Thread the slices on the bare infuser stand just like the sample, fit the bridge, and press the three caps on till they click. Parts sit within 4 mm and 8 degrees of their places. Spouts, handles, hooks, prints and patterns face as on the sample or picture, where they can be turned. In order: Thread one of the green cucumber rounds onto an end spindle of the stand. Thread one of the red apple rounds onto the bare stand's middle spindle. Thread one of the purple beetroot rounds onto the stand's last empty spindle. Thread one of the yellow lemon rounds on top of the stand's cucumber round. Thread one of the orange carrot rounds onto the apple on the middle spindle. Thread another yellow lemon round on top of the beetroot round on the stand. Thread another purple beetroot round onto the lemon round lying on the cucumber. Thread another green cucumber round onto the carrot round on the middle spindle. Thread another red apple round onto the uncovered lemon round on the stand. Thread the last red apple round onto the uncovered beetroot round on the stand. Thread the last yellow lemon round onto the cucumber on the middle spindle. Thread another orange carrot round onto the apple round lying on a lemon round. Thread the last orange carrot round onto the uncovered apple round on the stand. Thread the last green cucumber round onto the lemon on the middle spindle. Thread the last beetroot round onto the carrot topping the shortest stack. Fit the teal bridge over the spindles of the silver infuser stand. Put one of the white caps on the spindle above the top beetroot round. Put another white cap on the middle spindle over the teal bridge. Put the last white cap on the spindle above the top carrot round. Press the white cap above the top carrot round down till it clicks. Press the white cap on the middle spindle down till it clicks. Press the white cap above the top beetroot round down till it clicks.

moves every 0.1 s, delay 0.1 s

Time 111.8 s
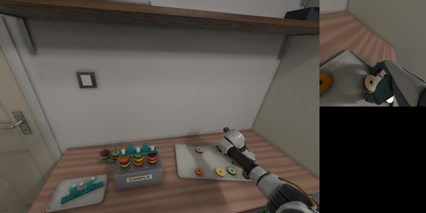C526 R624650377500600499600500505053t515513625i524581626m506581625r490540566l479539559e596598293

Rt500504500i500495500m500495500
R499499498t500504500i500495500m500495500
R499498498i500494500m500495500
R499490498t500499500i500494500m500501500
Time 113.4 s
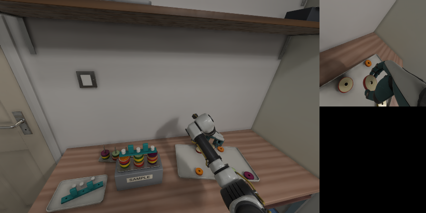C526 R579631391500600500593500538041t516518624i524574625m506574625r490540559l479540554e570611305

R441473510500487501500
R442473508500488501500r500501498l500501498
R442472506501489500500
R442473505500490500500
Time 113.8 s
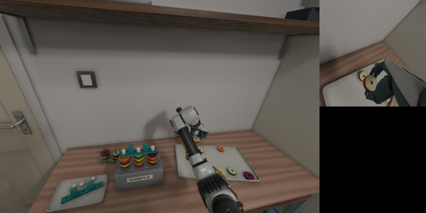C526 R559623394500600499586501551041t516518624i524574625m506574625r490541557l478541552e551612311

R440473503500491500500r499501499l500501499
R440475501500493500500
R439478500500494500500
R438482498500495500500
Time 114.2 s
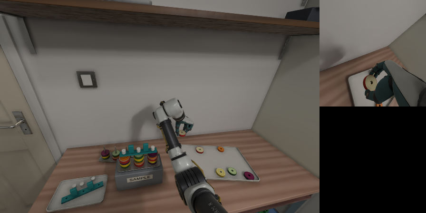C526 R535613396500600499579500561041t516518624i524574625m506574625r490542556l478542551e532608315

R437485496500495500500
R436490493
R436494491501497501500
R436500489
